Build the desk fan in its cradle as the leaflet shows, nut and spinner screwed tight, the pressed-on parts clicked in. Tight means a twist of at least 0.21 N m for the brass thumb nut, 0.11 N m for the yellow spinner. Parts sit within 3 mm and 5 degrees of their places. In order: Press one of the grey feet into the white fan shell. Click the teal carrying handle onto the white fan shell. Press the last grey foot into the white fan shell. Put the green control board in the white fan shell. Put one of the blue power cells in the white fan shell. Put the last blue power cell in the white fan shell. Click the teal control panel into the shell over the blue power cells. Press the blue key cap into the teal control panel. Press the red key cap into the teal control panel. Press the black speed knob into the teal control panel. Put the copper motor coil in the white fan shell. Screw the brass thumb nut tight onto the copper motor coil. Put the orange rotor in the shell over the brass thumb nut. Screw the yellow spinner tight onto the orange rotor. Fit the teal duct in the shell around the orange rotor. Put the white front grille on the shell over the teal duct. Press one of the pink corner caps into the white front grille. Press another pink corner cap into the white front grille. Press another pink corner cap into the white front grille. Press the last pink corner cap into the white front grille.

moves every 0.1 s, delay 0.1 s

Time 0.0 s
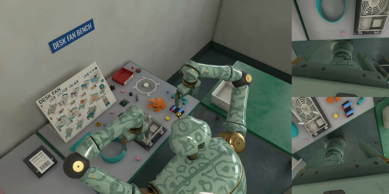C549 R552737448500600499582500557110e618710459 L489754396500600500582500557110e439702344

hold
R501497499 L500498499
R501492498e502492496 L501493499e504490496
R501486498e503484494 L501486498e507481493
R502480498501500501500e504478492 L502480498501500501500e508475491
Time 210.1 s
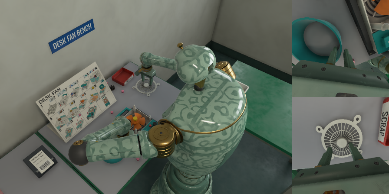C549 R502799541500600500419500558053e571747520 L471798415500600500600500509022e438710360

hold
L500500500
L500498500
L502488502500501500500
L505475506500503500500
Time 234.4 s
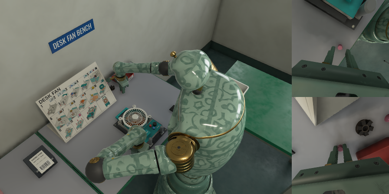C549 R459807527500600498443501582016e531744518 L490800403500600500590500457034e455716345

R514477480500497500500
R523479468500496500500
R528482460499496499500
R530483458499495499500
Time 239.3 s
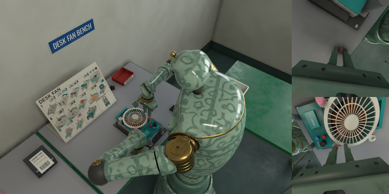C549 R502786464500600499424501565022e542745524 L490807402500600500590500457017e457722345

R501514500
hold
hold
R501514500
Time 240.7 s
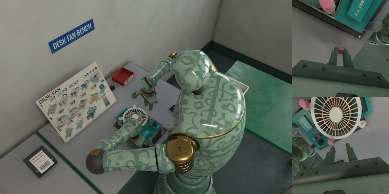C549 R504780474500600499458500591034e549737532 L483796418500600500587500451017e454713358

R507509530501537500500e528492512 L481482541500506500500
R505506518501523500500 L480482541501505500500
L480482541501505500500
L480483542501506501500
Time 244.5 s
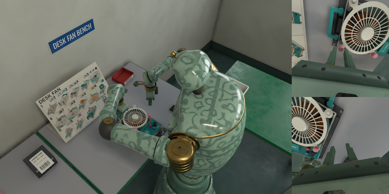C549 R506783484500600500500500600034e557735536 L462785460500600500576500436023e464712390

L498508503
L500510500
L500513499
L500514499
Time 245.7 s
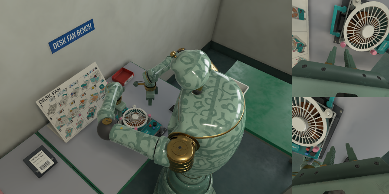C549 R506783484500600500500500600034e557735536 L461780454500600500581500441055e459708381

L505502448499485500500
L506502447500484500500e489488455
L507502447500484499500
L507503447499484499500
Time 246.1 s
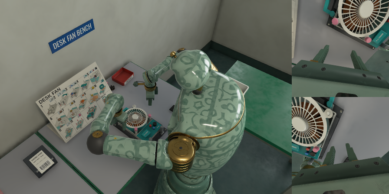C549 R506783484500600500500500600034e557735536 L463780433499600501592501461070e454703361

L506503447499484499500
L506503447499484500500
L506502447499485500500
L506502448499485499500
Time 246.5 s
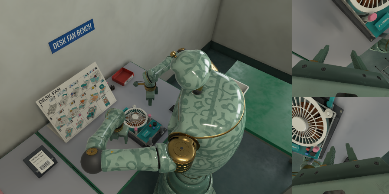C549 R506783484500600500500500600034e557735536 L466782410499600500599501483070e454701340

L506503454500486499500
L505503462500488500500
L503501477499493500500
hold
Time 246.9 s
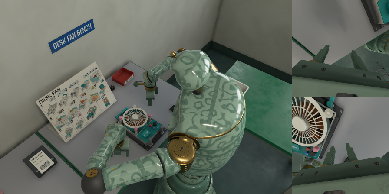C549 R506783484500600500500500600034e557735536 L468783392500600501600500502070e459701324

hold
hold
hold
hold
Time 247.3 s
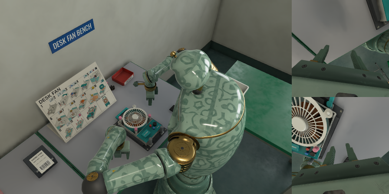C549 R506783484500600500500500600034e557735536 L468783392500600500600500503070e459701325

L500500499
hold
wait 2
B501500504
B503502516
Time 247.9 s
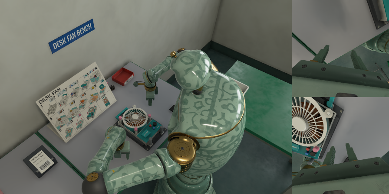C549 R506783484500600500500500600034e556735536 L468783391500600500600500503070e459701324

B507504534
B510506549
B512508560
B513508565
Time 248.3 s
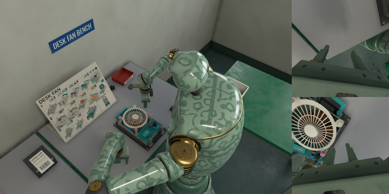C549 R494783476500600500489500599034e534735532 L466783380500600500599500514070e466701309

B513508566
B512507559
B510506548
B507504533
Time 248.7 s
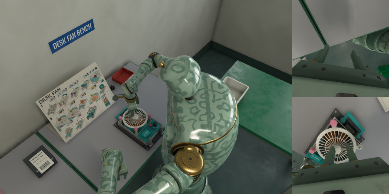C549 R477783461500600500472500596034e512735525 L466783361500600500595500530070e476701295

B503502516
hold
hold
hold
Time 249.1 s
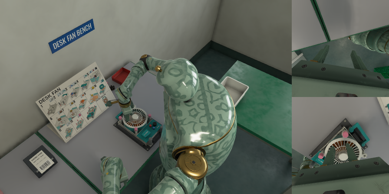C549 R472783455500600500466500594034e502735521 L467783355500600500593500536070e481701289

hold
R496491508
R492484519
R487486532
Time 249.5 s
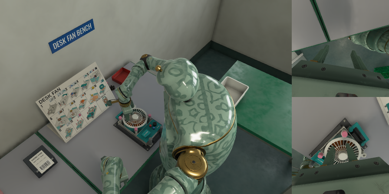C549 R471782456500600500466500594034e503734522 L467783355500600500593500536070e481701289

R482492542
R480494547
R479494548
R479494548
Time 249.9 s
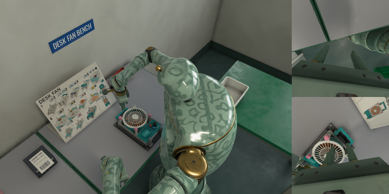C549 R464777473500600500466500594034e510726529 L467783355500600500593500536070e481701289

R479494547
R479494547501500500500
R479494548
R478494548500500500500
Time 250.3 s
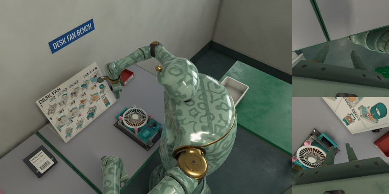C549 R454775493500600500466500594034e515720533 L467783355500600500593500536070e481701289

R479494548
R479494548
R479494547501500500500
R478494547
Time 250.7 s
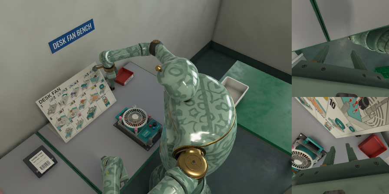C549 R445773514500600499466501594034e515719533 L467783355500600500593500536070e481701289

R478494547
R478494547
R479495544
R484503535
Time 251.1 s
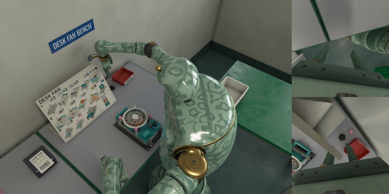C549 R435770535500600499466501594034e508720530 L467783355500600500593500536070e481701289

R489514524
R494529513
R500500501500500500500
hold
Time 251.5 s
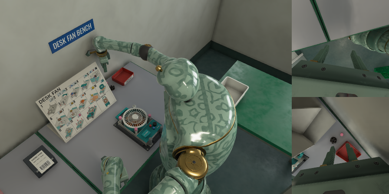C549 R431772545499600500466500594034e501721526 L467783355500600500593500536070e481701289

hold
hold
hold
R503505499499505502497
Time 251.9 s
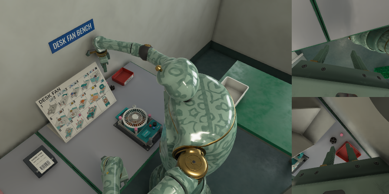C549 R431772545499600499466501594034e501721526 L467783355500600500593500536070e481701289

R505511500498511506500
R506516501498515508500
R504520501499516509500
R500526501499516509500
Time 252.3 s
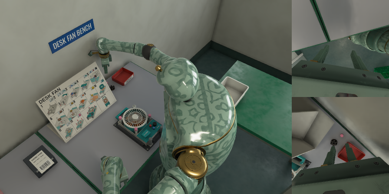C549 R433776545492600498480501598031e507722529 L467783355500600500593500536070e481701289

R497529502499516509500
R497530503500515508500
R497529502500514507500
R497525500500511505500
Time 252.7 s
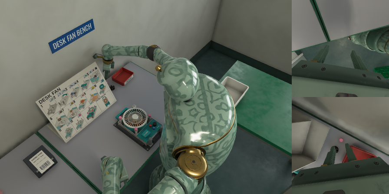C549 R432790546479598501506500600031e514727530 L467783355500600500593500536070e481701289

R497521500501509503500
R498516500
R500510500500502501500
R500504500
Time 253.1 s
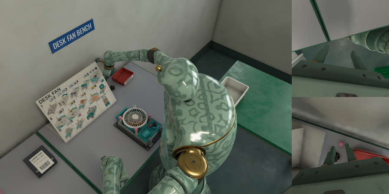C549 R430799546475597504517500599031e513730529 L467783355500600500593500536070e481701289

hold
hold
hold
hold
R499506501
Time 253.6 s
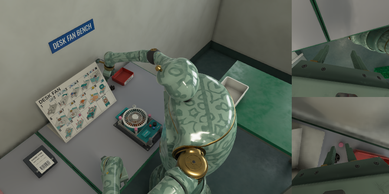C549 R430799546475597504517501598031e513730529 L467783355500600500593500536070e481701289

R497513501
R497516501
R499514501500500501500
R501510500
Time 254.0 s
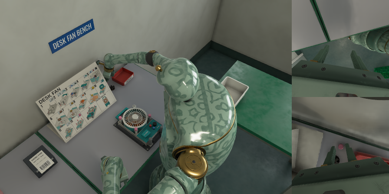C549 R429805547475597504517501598031e511734526 L467783355500600500593500536070e481701289

R501505500
hold
R500500500
R500499500500500500477
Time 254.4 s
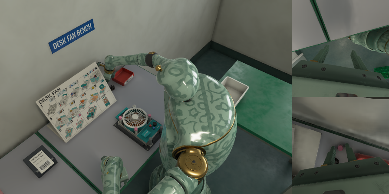C549 R429807547474597504517501598031e511734526 L467783355500600500593500536070e481701289

hold
hold
hold
R501498499
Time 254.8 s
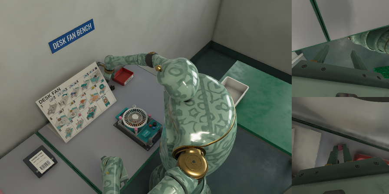C549 R429807547474597504517501598016e511734526 L467783355500600500593500536070e481701289

R503488499
R506476498
R514466495500499500500
R523463490499496500500
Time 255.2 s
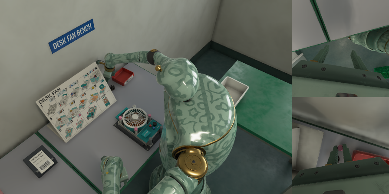C549 R431800546474596504517501598016e513731528 L467783355500600500593500536070e481701289

R529466484499489500500
R531473479499484499500
R532479474499482499500
R531483471498481499500
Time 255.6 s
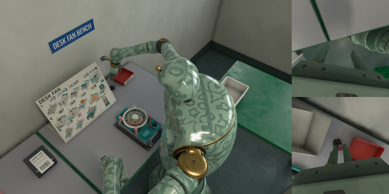C549 R445786537473596499497500600016e529713538 L467783355500600500593500536070e481701289

R532486469498481499500
R531488468499481500500
R530489467499481500500
R529490465499481500500
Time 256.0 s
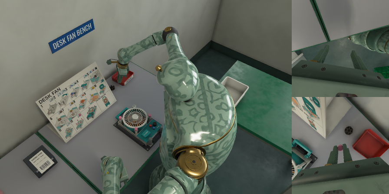C549 R456781526475596492473500596016e535700539 L467783355500600500593500536070e481701289

R527492463499481500500
R525495461499481500500
R523498460498481499500
R521500459499481500500
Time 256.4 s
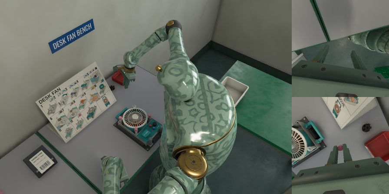C549 R467778510478596485447501585016e539689538 L467783355500600500593500536070e481701289

R520501459499481500500
R520501459499482500500
R520504459499487500500
R520508461500492500500
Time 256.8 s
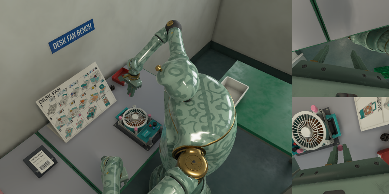C549 R477779490483596479426501567016e538690539 L467783355500600500593500536070e481701289

R515512472
R509513484
R505509493
hold
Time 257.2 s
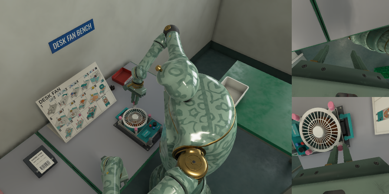C549 R482784482484596479424501565016e536697539 L467783355500600500593500536070e481701289

hold
hold
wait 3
R499502500500499501500
R497505500
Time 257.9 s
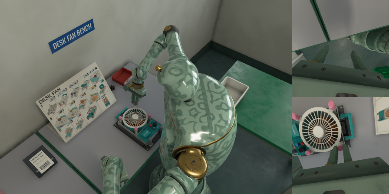C549 R482784481483596479424501565016e536697539 L467783355500600500593500536070e481701289

R498508500501500501500
R500510499
R501508499
R500506500
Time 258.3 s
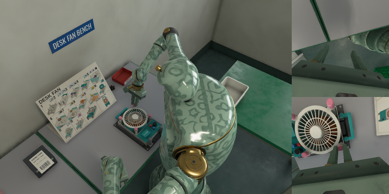C549 R481788481482596479423500564016e536701539 L467783355500600500593500536070e481701289

hold
hold
R500503500500500499510
R500503500500500499506
hold
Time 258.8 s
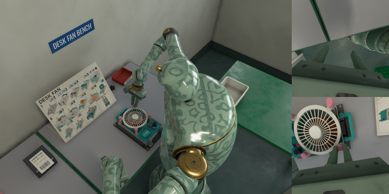C549 R481788481483596479423500564027e535702539 L467783355500600500593500536070e481701289

hold
R500494500503500498500
R500485501508500493500
R497485504512500490500
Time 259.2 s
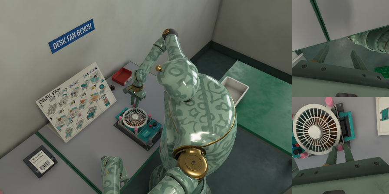C549 R481788481484597481423500564022e535703539 L467783355500600500593500536070e481701289

R491493508513500489500
R490502508510500491500
R494507504
R499510501502500499500
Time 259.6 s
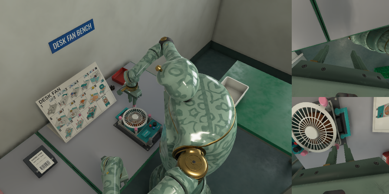C549 R478785484499600497424501564022e529719537 L467783355500600500593500536070e481701289

R501511500
R501513500
hold
hold
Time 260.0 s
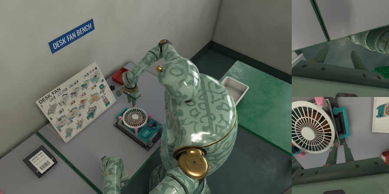C549 R478786484499600498424501564022e528720536 L467783355500600500593500536070e481701289

R501513500500500500500
hold
hold
R501501501
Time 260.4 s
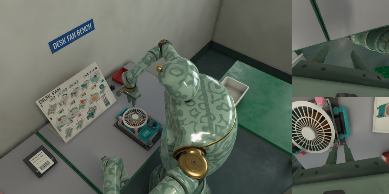C549 R478786484500600498423502564022e528720536 L467783355500600500593500536070e481701289

R500490503501499501540
R498482510501497501540
R498481518500495500540
R495490530500492500512
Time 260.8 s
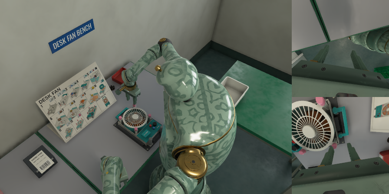C549 R478782486500600498422501563058e529716537 L467783355500600500593500536070e481701289

R493499540500488500500
R492504544500487500500
R493505545501487500500
R494504541501488500500
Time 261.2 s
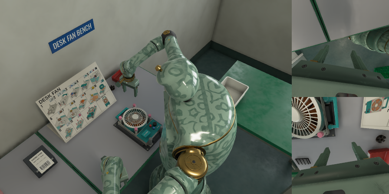C549 R474781504500600498412501548070e534702539 L467783355500600500593500536070e481701289

R495503533501490500500
R497502518501494500500
R499500506
R500499500500499500500
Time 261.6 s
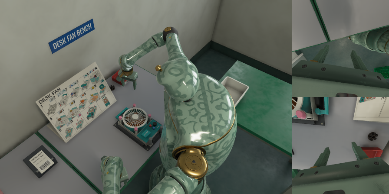C549 R472782515501600499407501537070e535700539 L467783355500600500593500536070e481701289

hold
R501500500
hold
hold
